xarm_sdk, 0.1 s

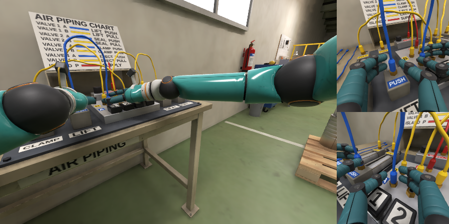R 710 -47 74, 63 74 -21, 77 -64 4, 24, tips 0 -21 145, 12 20 147, -12 20 146. L 662 48 98, 99 -2 -16, -5 -98 -18, 24, tips 0 21 146, 12 -20 146, -12 -20 146. Base. Head -25 20. Camera 186 -39 196, 85 -40 -34, -42 -91 0
right.set_servo_cartesian([710.3, -47.0, 74.4, 169.3, -77.4, 60.6])
right.set_gripper_position(163)
right.move_thumb(0.0, -21.1, 145.4)
right.move_index(11.5, 20.2, 147.0)
right.move_middle(-11.5, 20.4, 146.3)
left.set_servo_cartesian([662.2, 48.4, 98.2, -130.1, -76.1, -51.7])
left.set_gripper_position(163)
left.move_thumb(0.0, 21.3, 145.5)
left.move_index(11.5, -20.0, 146.5)
left.move_middle(-11.5, -19.9, 146.4)
base.move(0.0, 0.0, 0.0)
head.move(-24.9, 19.9)

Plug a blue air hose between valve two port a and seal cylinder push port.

right.set_servo_cartesian([707.1, -50.4, 74.3, 169.4, -77.3, 60.4])
right.set_gripper_position(160)
right.move_thumb(0.0, -21.5, 145.8)
right.move_index(11.5, 20.6, 146.2)
right.move_middle(-11.5, 20.7, 146.3)
left.set_servo_cartesian([657.3, 48.9, 98.3, -130.2, -76.0, -51.6])
left.set_gripper_position(168)
left.move_thumb(0.0, 21.4, 145.5)
left.move_index(11.5, -20.9, 146.8)
left.move_middle(-11.5, -20.9, 146.7)
base.move(-0.1, 0.0, 0.0)
